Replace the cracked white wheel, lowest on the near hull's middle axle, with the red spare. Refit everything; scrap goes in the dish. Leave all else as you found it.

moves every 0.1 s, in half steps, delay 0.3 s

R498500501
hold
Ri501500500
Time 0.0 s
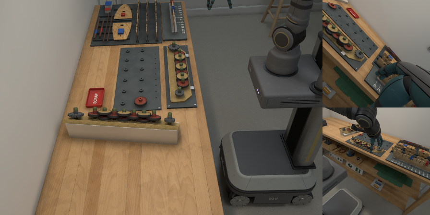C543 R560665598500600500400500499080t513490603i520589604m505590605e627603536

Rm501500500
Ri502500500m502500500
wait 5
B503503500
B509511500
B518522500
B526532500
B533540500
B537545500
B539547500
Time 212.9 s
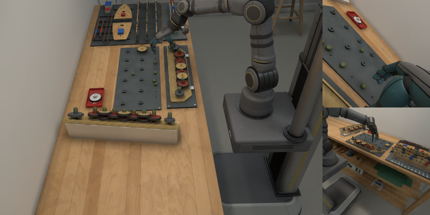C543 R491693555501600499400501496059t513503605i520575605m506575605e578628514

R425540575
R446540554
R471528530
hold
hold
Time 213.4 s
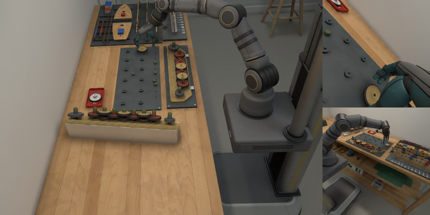C543 R471699575501600499400501496059t513503605i520575605m506575605e561646535

hold
hold
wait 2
R499498498
hold
hold
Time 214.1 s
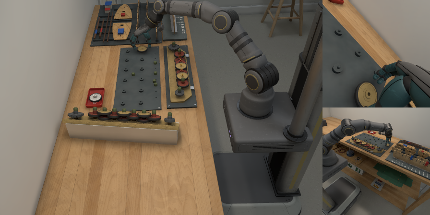C543 R467703579500600500400500497059t513503605i520575605m506575605e557651537

R500508500
R500518500
R500522500
R499518498
R499510498
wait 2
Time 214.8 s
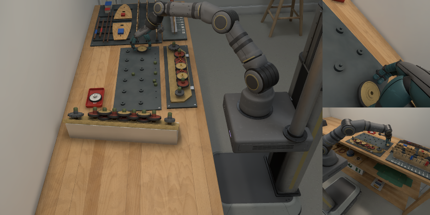C543 R467705579500600500400500497059t513503605i520575605m506575605e557651537

Rt500502500i500497500m500497500
Rt500504500i500495500m500495500
Rt500504500
Rt500504500i500495500m500495500
Rt500504500i500495500m500495500
Rt500504500i500495500m500495500
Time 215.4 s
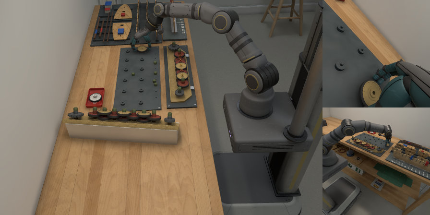C543 R467706579500600500400500497054t513505605i520572605m505572605e557652538

Rt500499500i500495500m500498500
Rt500501500i500499500
Rt500506500i499498500m500497499
Rt500512499i499497500m500495499
R500498500t501514499i499495500m500494499
R500490500i500495499
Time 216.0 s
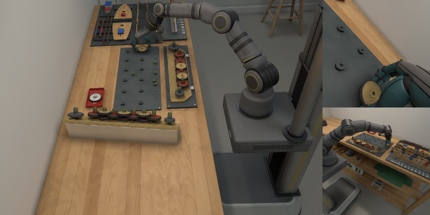C543 R467706579500600500400500497048t513507605i520566605m505568606e557652538

R503480497t500514499i500493499m500492499
R522466486
R546458471
R573456453
R589460441
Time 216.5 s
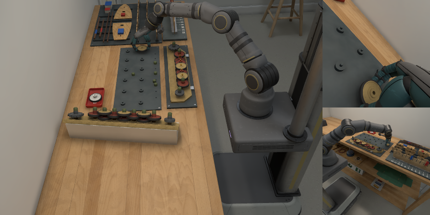C543 R467705579500600500400500496045t513509605i520566605m505567605e557651537

R600468435
R603472432
R603478432
R604480434
R603486435
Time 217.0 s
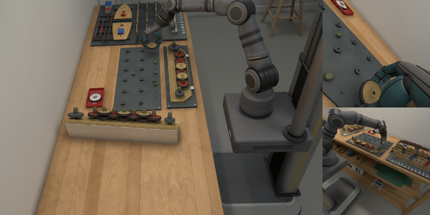C543 R482696570500600500400500497045t513509605i521566605m506567606e571636528

R597492438
R577502449
R555510463
R531510478
hold
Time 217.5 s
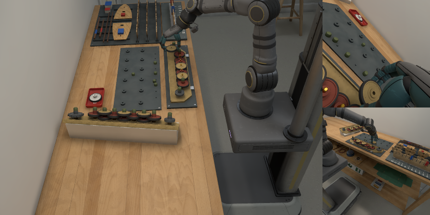C543 R505693556500600501400500497045t513509605i521566605m506567606e584626505

hold
hold
R498500501
Rt501514498i499494499
hold
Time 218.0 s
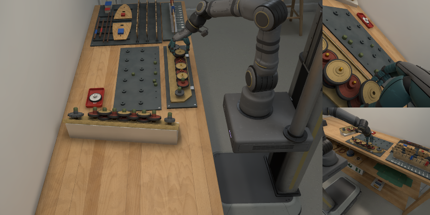C543 R512694551500600500400500497045t513509605i521566605m506567606e585625497

hold
R498500501
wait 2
R497506500
R497510500
R497512500
R499512498
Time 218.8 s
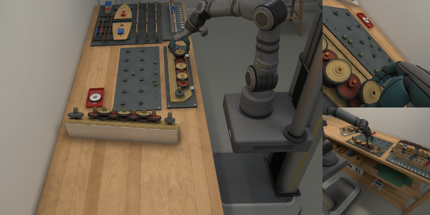C543 R512694551500600500400500497044t513509604i520566605m506567606e585625497

R500510500
R500510500
hold
hold
hold
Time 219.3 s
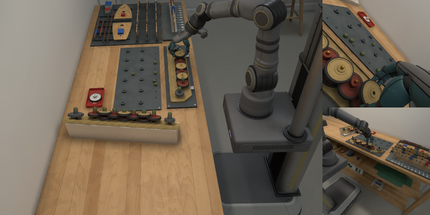C543 R512696551500600500400500497044t513509604i520566605m506567606e585625498

hold
R497512500
R497522500t501510500i499495500m500494499
R498522501t500503500i500498500m500498500
Rt500499500i500501500m500501500
Rt500499500i500502500m500502500
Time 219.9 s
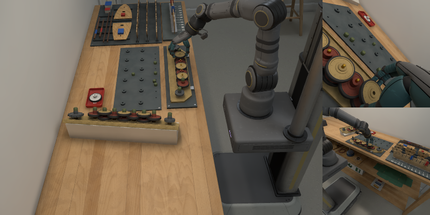C543 R512698551500600500400500497044t513509604i520566605m506567606e585625498

Rt500499500i500502500m500502500
Rt500498500i500503500m500503500
Rt500495500i500506500m500506500
Rt500496500i500506500
Rt500498500
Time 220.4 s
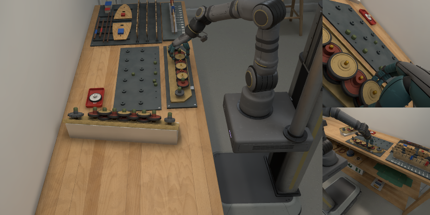C543 R512700551500600500400500497049t513507605i520568605m506569606e585625499

hold
R499496498
R499482498m500500499
R494464500t500503500i500497500m500497499
R473448502t500508500i500492500m500492500
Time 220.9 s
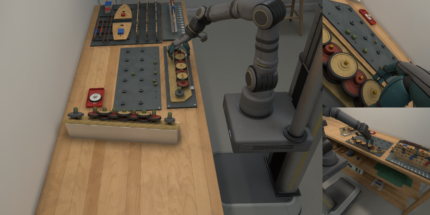C543 R512700551500600500400500497058t513503605i520574605m506575606e585625499

R446448505t500512500i500488500m500488500
R416476507t499511500i500488500m500488500
R399510508t499511500
R393542508t500505500i500494500m500495500e467522600
R400556507t500503500m500496500e462530596
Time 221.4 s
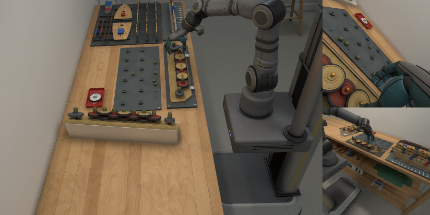C543 R507692551500600500400500496041t513511605i520566605m506566605e585625499

R422556504t500500499i499499500m500499500
R443546501t500505499i499497499m500497499
R469530501t500502500i500499500m500499500
Rt500502500i500498500m500498500
Rt501506499i500497499m500497499
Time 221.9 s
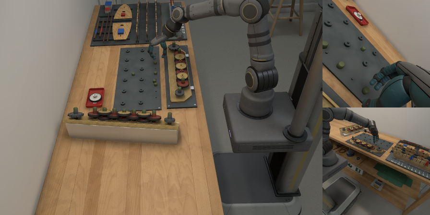C543 R487701552501600499400501496027t513519604i520558605m506558605e578629518

Rt500500501i500501500m500501500
Rt500499500m500501500
hold
R500504500
R500514500
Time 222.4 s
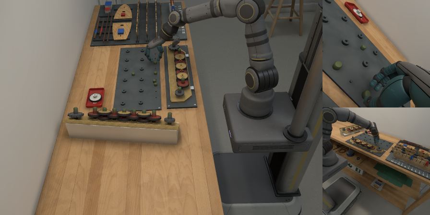C543 R484704552500600500400500497020t513523604i520556605m506556605e575631521

R500518500
R499518498
R499514498
hold
hold
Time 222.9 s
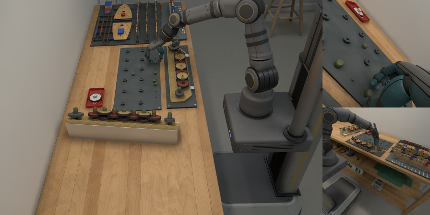C543 R484706552500600500400500497024t513521604i520558605m506557605e575632522

hold
Rt500504500i500495500m500496500
hold
Rt500504500i500495500m500496500
Rt500504500i500495500m500496500
Ri500495500m500496500
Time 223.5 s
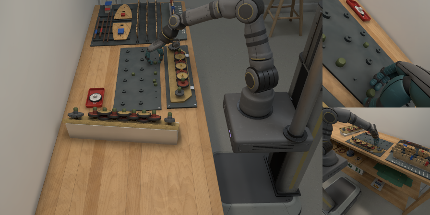C543 R484707552500600500400500497021t513522604i520556605m506556605e575632522

Rt500503500i500495500m500496500
Rt500503500i500495500m500496500
Rt500499500i500494500m500499500
Rt500501500i500499500
Rt500506499i499498499m500498499
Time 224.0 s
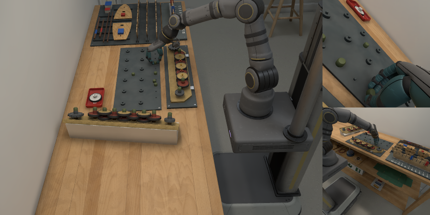C543 R484707552500600500400500497011t513526604i520549606m506551605e575632522

Rt501507498
Rt501506499
Ri500497499m499497499
Rt500504499
hold
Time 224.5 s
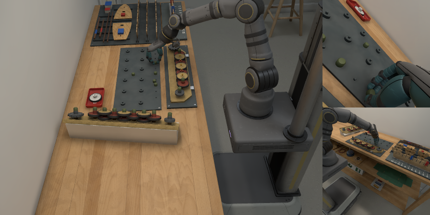C543 R484707552500600500400500497009t513527605i520547606m506550605e575632522

hold
R500492500
R503482500
R524466500t500505498
R548454498t500505499i499497499
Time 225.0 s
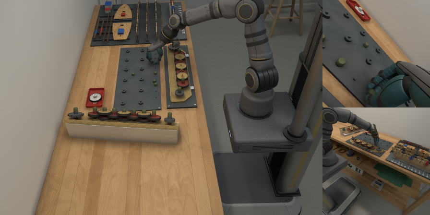C543 R484707552500600500400500497008t513527604i521547606m505549605e575632522

R577448497
R594450496
R602458496t501506498
R601468495i499497499
R583482495
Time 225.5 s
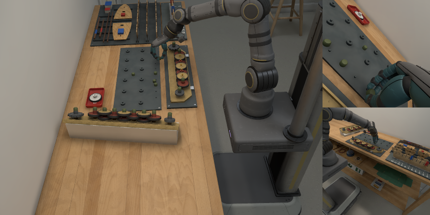C543 R491700552500600500400500497008t513527604i521547606m505549605e579628515

R561496497
R534502500
hold
hold
hold
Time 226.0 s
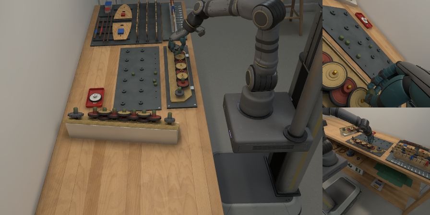C543 R511694551500600500400500497008t513527604i520547606m505549605e585625497

hold
R499502498
R499504498
R499506498
R498508501
R498508501
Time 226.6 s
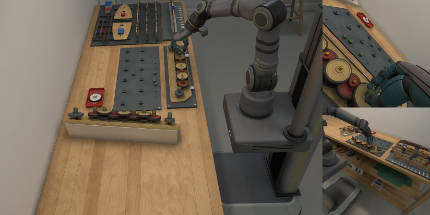C543 R512695551500600500400500497008t513527604i520547606m505549605e585625496

R498508501
R500506500
hold
hold
hold
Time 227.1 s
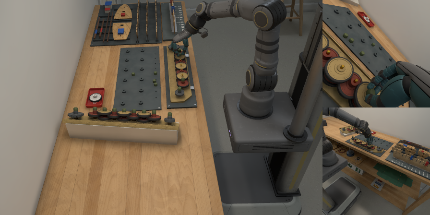C543 R512696551500600500400500496008t513527604i520547606m505549605e585625497

Rt500503500i499498500m500499500
Rt500499500i500499500m500499500
Ri500501500m500501500
Rt500498500i500502500m500502500
Rt500498500i500503500m500503500
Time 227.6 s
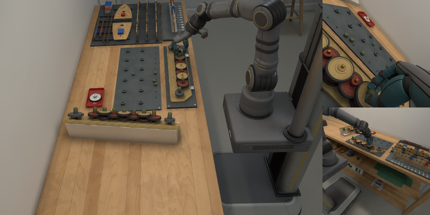C543 R512696551500600500400500497009t513527604i520548606m505549605e585625497

Rt500497500i500503500m500503500
Rt500496500i500508500m500505500
Rt500498500
hold
Ri500502499m500502500
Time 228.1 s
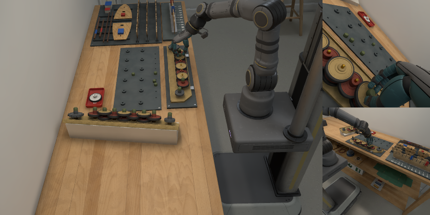C543 R512696551500600500400500497016t512523604i520552606m505553605e585625497

R497490500t500499500i500501499m500502500
R493472498
R471462491
R439466479
R409480468
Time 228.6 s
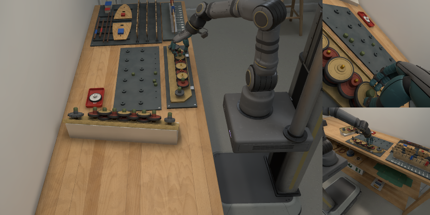C543 R512695551500600500400500497022t512522604i520557605m505557605e585625497

R389496461
R382508459
R381518457
R381526457
R382530459
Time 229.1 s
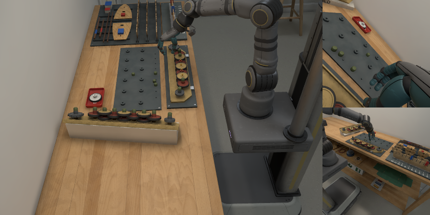C543 R497691545501600500400501497023t512521604i520557605m505558605e583625502

R385536459
R389540461
R406544465
R430544474
R456534483
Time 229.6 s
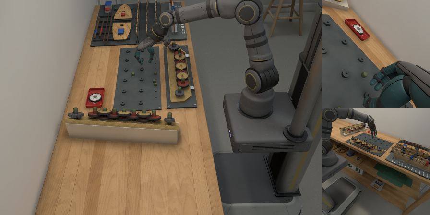C543 R472696536501600499400501496023t512521604i520557605m505558605e572630517

R478520493
hold
hold
hold
hold
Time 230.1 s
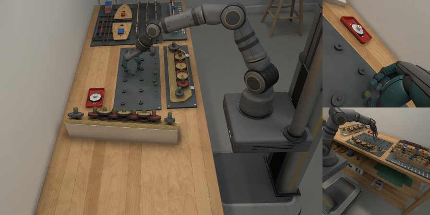C543 R460704531500600500400500497023t512521604i520557605m505558605e560637521

hold
R500508500
R500516500
R500520500
R500516500
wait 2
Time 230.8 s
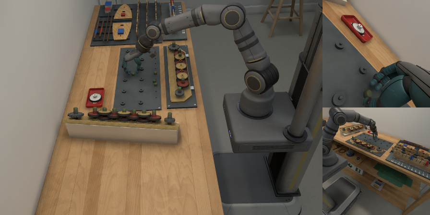C543 R460705531500600500400500497023t512521604i520557605m505558605e560637521

hold
Rt500503500i500498500m500497500
Rt500505500i500496500m500495500
Rm500495500
Rt500504500i500496500m501495500
Rt500504500i500496500m501495500
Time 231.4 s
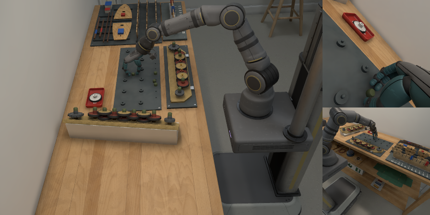C543 R460707531500600500400500497021t512522604i520557605m505556605e560638521

Rt500504500i500496500m500495500
Rt500504500i500496500m500494499
Rt500499500i500496500m500500499
hold
Rt500506499i499499500m500497499
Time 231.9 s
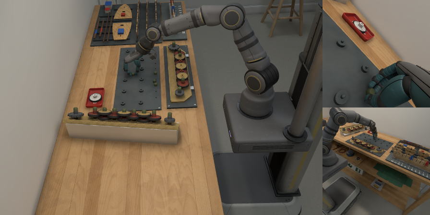C543 R460707531500600500400500497010t513527605i520550605m506549606e560638521

Rt501508498
Rt501507498
hold
Ri500498499
Rt500504499
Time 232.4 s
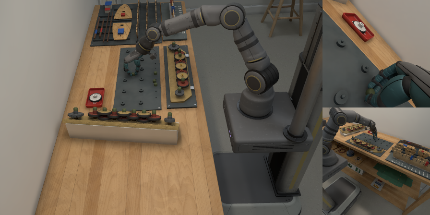C543 R460707531500600500400500497009t513528605i520550606m506549606e560638521

hold
hold
R500492500
R504482502
R526468506
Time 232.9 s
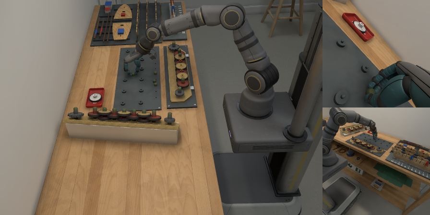C543 R460707531500600500400500497009t513528604i520550605m506549606e560638521

R556458513e555470490
R587454518e578458480
R606456522
R616464521t499505499m499496498
R620470523t499506499
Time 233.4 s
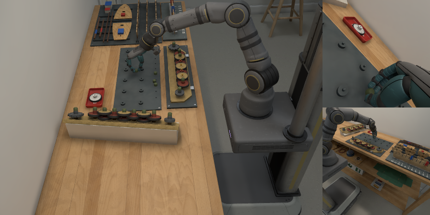C543 R466701532500600500400500497009t513528604i520550605m506549606e564635520

R623478523
R623482523t500506498
R620486523
R613490521
R592498518
